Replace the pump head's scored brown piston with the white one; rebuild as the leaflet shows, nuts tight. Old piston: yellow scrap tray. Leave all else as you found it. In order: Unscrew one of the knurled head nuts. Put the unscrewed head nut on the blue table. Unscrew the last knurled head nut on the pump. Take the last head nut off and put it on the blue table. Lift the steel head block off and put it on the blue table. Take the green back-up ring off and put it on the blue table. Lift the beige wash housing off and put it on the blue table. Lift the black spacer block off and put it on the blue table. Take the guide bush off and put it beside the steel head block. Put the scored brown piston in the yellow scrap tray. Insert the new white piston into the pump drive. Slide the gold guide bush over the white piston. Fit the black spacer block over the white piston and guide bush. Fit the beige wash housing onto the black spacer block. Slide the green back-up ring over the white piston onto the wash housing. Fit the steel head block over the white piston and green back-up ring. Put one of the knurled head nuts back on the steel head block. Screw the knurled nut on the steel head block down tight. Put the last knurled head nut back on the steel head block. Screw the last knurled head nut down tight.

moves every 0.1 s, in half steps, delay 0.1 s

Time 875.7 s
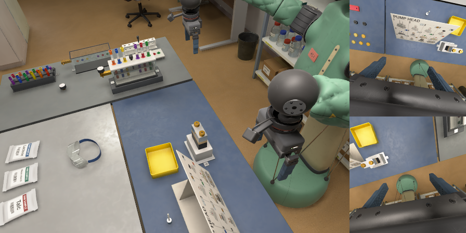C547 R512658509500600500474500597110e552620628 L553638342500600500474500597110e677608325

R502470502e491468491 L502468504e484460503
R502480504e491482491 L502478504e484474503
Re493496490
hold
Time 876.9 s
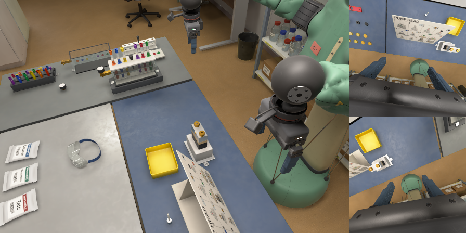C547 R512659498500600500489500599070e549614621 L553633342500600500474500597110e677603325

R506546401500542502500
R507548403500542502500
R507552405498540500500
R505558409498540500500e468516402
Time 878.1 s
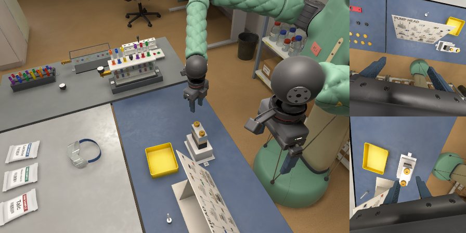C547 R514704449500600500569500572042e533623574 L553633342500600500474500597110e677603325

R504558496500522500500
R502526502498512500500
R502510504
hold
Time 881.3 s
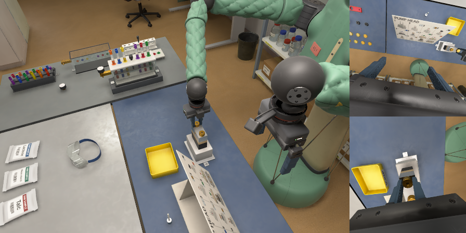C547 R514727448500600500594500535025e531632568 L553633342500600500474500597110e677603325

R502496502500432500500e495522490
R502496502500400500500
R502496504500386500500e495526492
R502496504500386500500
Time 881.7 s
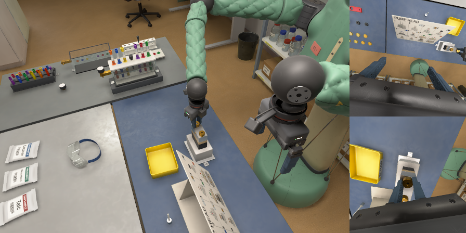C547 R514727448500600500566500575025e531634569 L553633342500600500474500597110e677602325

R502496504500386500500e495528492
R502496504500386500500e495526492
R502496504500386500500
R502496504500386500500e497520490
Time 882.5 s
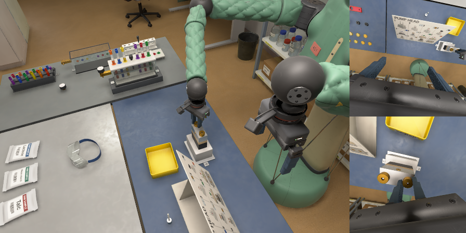C547 R514727448500600500423500564025e530640571 L553633342500600500474500597110e677603325

R502496504500386500500
R502496504500386500500e497520488
R502496504500386500500
R502496504500386500500e497518488
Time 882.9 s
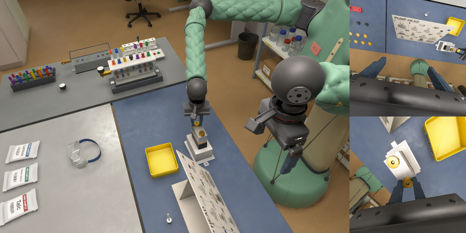C547 R514727447500600500401500488025e529643571 L553633342500600500474500597110e677602325

R502496504500388500500
R502496504500386500500e499512488
R502496504500386500500
R502496504500388500500e499514488
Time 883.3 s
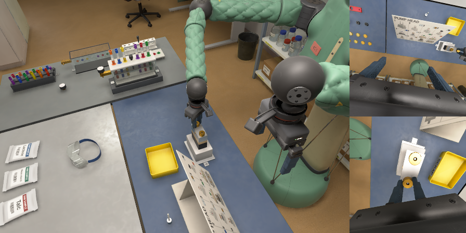C547 R514727448500600500439500421025e529645572 L553633342500600500474500597110e677602325

R502496504500386500500
R500496504500386502500e497518486
R500496504500388502500
R500496504500388500500e499510490
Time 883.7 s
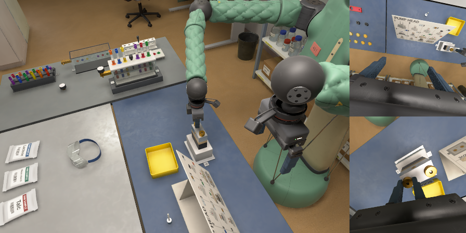C547 R514726448500600500525500403025e529647572 L553633342500600500474500597110e677602325

R500496504500388500500
R500496504500386502500e499512490
R502496504500386500500
R502496504500410500500
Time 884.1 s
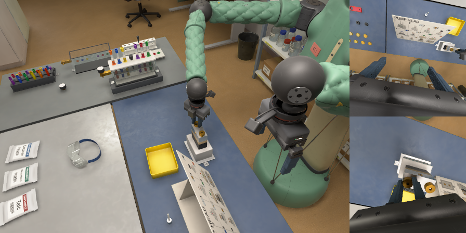C547 R514726448500600500581500441025e529648572 L553633342500600500474500597110e677603325

R502496504500452500500e499506488
hold
hold
hold
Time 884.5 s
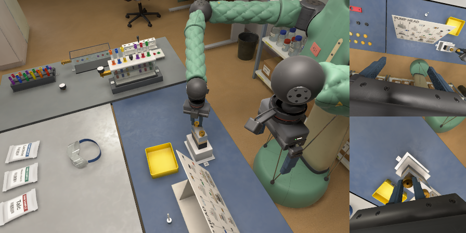C547 R514726448500600500595500469025e529648572 L553633342500600500474500597110e677603325

R502496504500500500500
hold
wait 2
R502496502500502500510
R502496502500502500508
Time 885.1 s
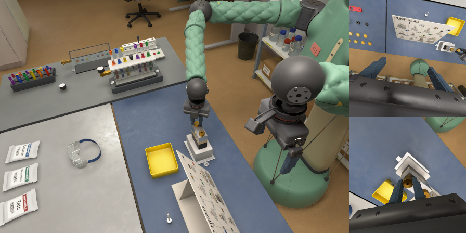C547 R514726448500600500595500470025e529648572 L553633342500600500474500597110e677603325

hold
hold
R502498502500516500500
R502498502500556500500
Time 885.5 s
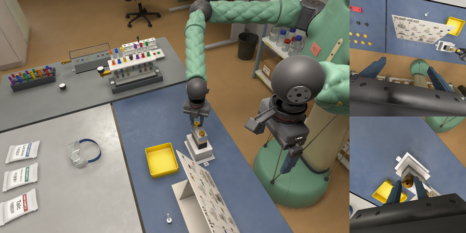C547 R514726448500600500595500469033e529648572 L553633342500600500474500597110e677603325

R500498504498592500500e499504488
R500498504498610502500
R502496504500614502500e499500486
R502496502500612500500e499502482
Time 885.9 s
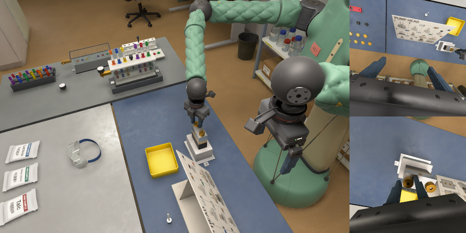C547 R514727448499600500558500419033e529647572 L553633342500600500474500597110e677603325

R502496502500614500500e499500484
R502500502500612500500e499502484
R502496502500614500500e501496484
R500498504498614500500
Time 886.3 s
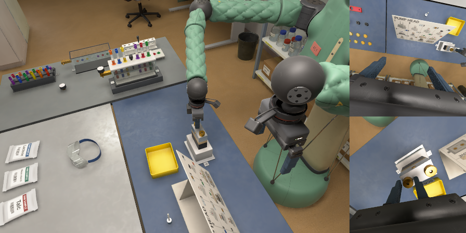C547 R514726448500600500492500400033e529646572 L553633342500600500474500597110e677602325

R500496502498614500500e499504488
R500494502500614500500e499496484
R502498502500614500500
R504500504500614500500e499504484
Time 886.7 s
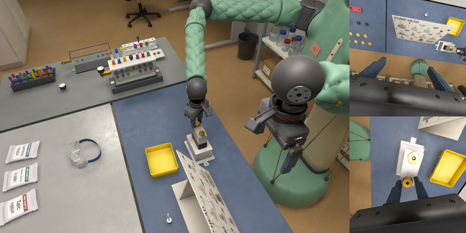C547 R514726448500600500423500437033e529643571 L553633342500600500474500597110e677603325

R502498502500612500500e501494484
R502496502500614500500
R502498502498614500500e499502486
R500496504498612500500e499498486
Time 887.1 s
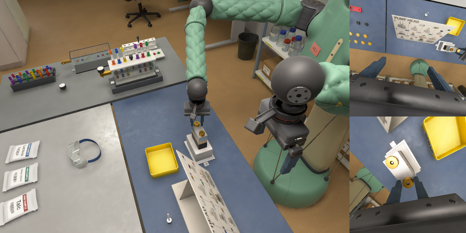C547 R514727448500600500401500512033e530641570 L553634342500600500474500597110e677604325

R500498504500614500500
R502498504500612500500e501496482
R502496502498612500500
R502496502498614500500e501492484
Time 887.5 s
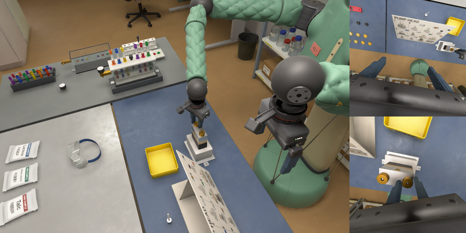C547 R514727448499600500448500585033e530638570 L553633342500600500474500597110e677603325

R500498502500612500500
R500496502500614500500e500492480
R502498504498612500500
R502496502498612500500e501494484
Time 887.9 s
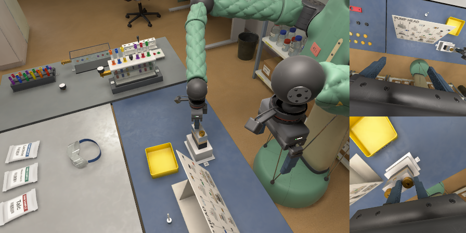C547 R514727448500600500516500599033e531635569 L553633342500600500474500597110e677603325

R502498502500614500500
R502496502500614500500e502488478
R502498502500600500500
R502496504498560500500
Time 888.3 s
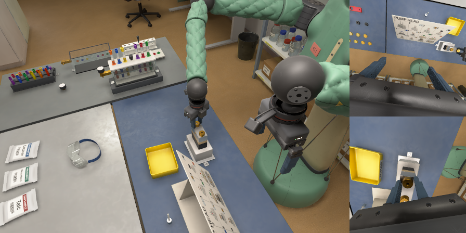C547 R514727448500600500582500558033e531632568 L553633342500600500474500597110e677603325

hold
hold
R502498502500500500500
hold
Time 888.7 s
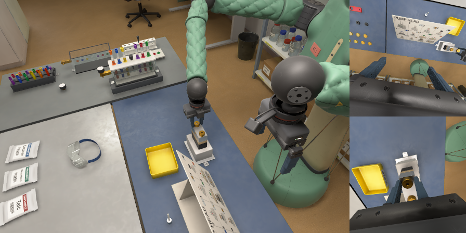C547 R514727448500600500594500534033e531631568 L553633342500600500474500597110e677603325

hold
R500496502500500500488
hold
hold
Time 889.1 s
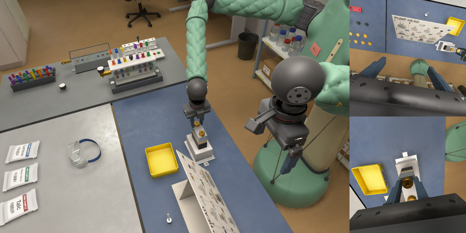C547 R514727448500600500594500534031e531631568 L553633342500600500474500597110e677603325

hold
R502496502500486500500
R502496502500446500495e495520488
R502496502500408500500
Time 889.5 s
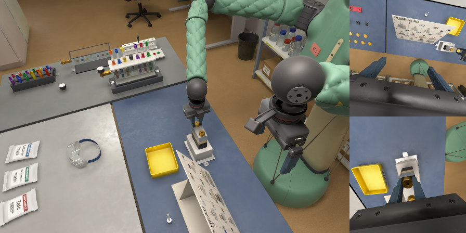C547 R514727448500600500591500541025e531632568 L553633342500600500474500597110e677603325

R502496502500390500500e493530492
R502496502500386500500e495528492
R500496502500386500500
R500496502500388500500e495528490
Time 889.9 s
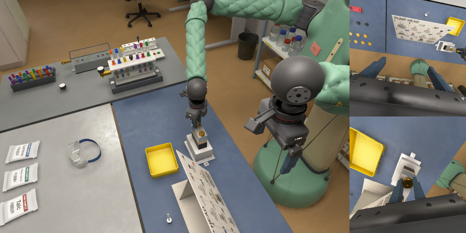C547 R514727448500600500537500593025e531636569 L553633342500600500474500597110e677603325

R500496502500388500500
R502496502500388500500e495526490
R502496502500386500500e497522490
R502496502500386500500
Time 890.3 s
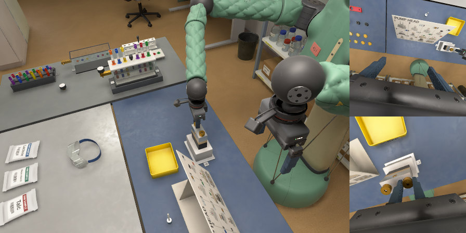C547 R514727448500600500469500595025e530638570 L553633342500600500474500597110e677603325

R502496502500388500500e497522490
R502496502500388500500
R502496502500386500500e497520488
R502496502500386500500
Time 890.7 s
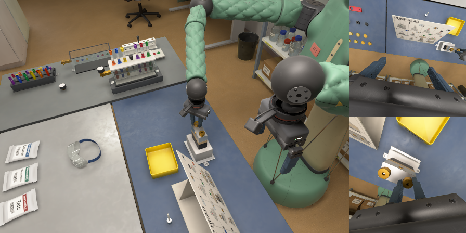C547 R514727448500600500410500544025e530641570 L553633342500600500474500597110e677603326

R502496502500386500500e497520488
R502496502500388500500
R502496502500386500500e497518488
R502496502500388500500
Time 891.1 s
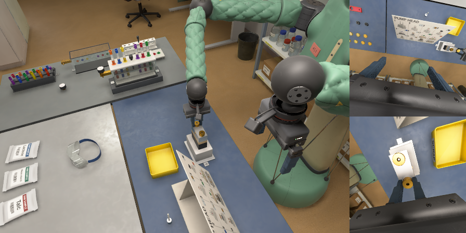C547 R514727448500600500406500465025e530643571 L553633342500600500474500597110e677603326

R502496502500388500500e497520486
R502496502500386500500
R502496502500386500500e497518488
R502496504500384500500
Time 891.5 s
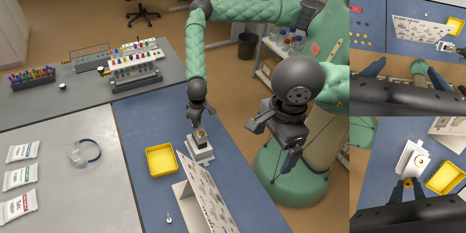C547 R514727448500600500469500405025e529646571 L553633342500600500474500597110e677603325

R502496504500388500500e499512488
R502496504500386500500
R502496502500386500500e499512488
R502496502500386500500
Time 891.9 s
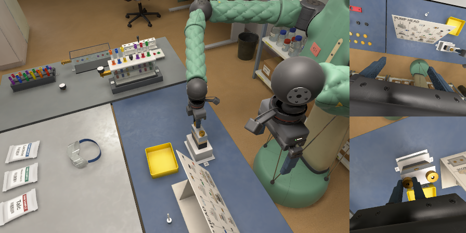C547 R514727448500600500538500407025e529647572 L553634342500600500474500597110e677604325

R502496502500384500500e499512488
R502496504500400500500
R502496504500442500500
hold
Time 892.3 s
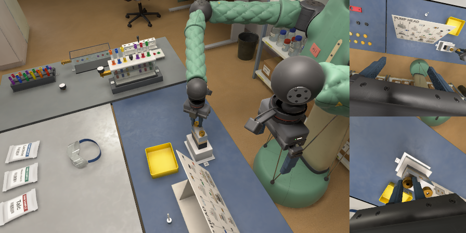C547 R514727448500600500591500459025e529648572 L553633342500600500474500597110e677604326

R502496502500496500500
hold
L502496504
R502496504500500500510
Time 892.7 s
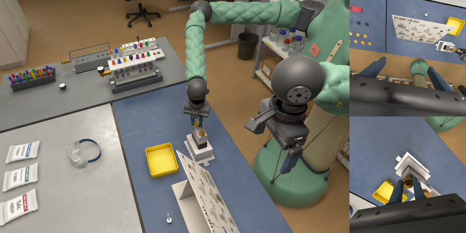C547 R514727448500600500595500469025e529649572 L553633342500600500474500597110e677604326

R502496504500500500508
hold
hold
R500498502500514500500
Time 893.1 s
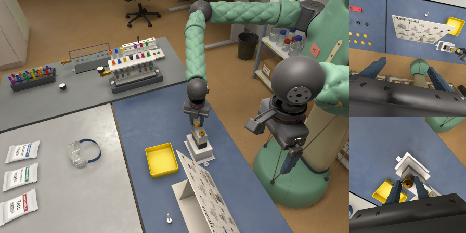C547 R514727448500600500595500469033e529649572 L553633342500600500474500597110e677604326

R500498502500554500500
R502498502500592500500e499504486
R502498502500610500500
R502496502500612500500e499500486
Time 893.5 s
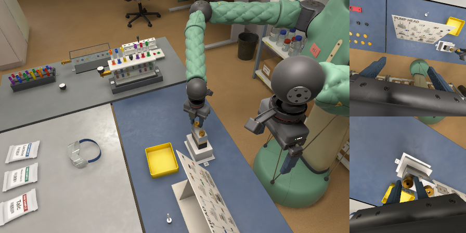C547 R514727448500600500573500432033e529648572 L553633342500600500474500597110e677604326

R502496502500614500500e499500484
R502496502500612502500e501492486
R502498504500614502500
R500496504500614500500e499502486
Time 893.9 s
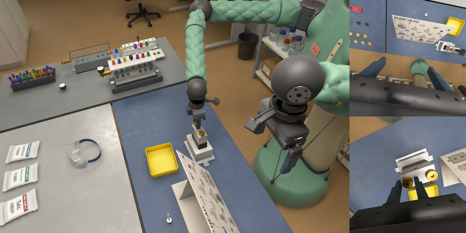C547 R514727448500600500512500401033e529646572 L553633342500600500474500597110e677604326

R500494502498614500500
R502498502500614500500e499498484
R502500502500612500500e501496482
R500494502500614500500
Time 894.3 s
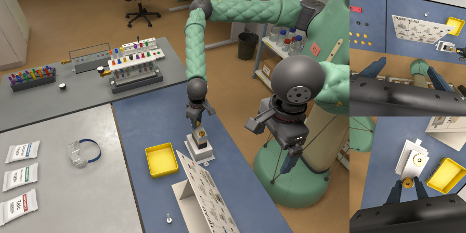C547 R514727448500600500437500423033e529645571 L553633342500600500474500597110e677603325

R502496504500612500500e501496486
R502496502500612500500
R502496502500612500500e499498484
R502498504500614500500e499498484
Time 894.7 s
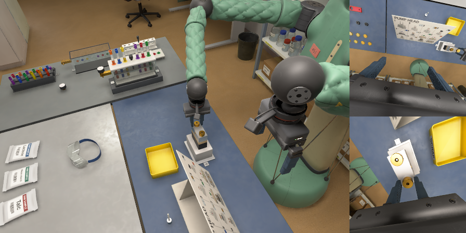C547 R514727447500600500400500502033e530642570 L553633342500600500474500597110e677604326

R500496504500614500500
R502500502500614500500e501496484
R500496502498612500500
R502496502498614500500e501492484
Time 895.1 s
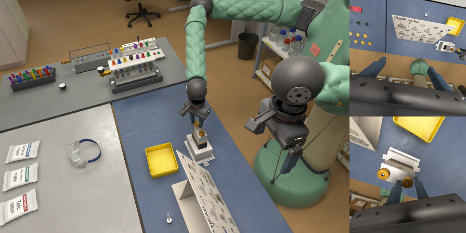C547 R514727448500600500432500573033e530638570 L553633342500600500474500597110e677604326

R502496504500614500500
R502496502500614500500e500492478
R502496502500614500500
R500496502500614500500e502488480
